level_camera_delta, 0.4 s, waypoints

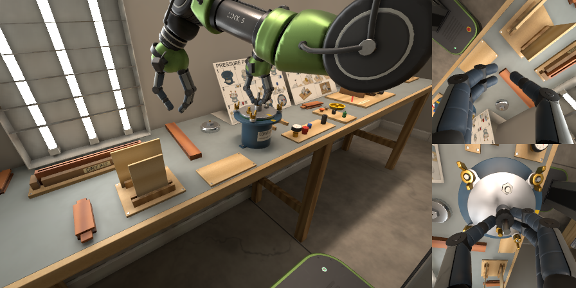R 146 251 749, 7 100 -6, 74 -9 -66, 21, tips 0 -20 145, 12 18 147, -12 17 147. L -112 185 533, 0 100 0, -97 0 25, 19, tips 0 18 145, 12 -18 147, -12 -17 147. Base. Camera 428, -2 50 87, 100 4 0

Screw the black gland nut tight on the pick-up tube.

R501499501500545500484t500529485i500475488m500477489 L500500500500500500499t500500500i500500500m500500500 B500500500
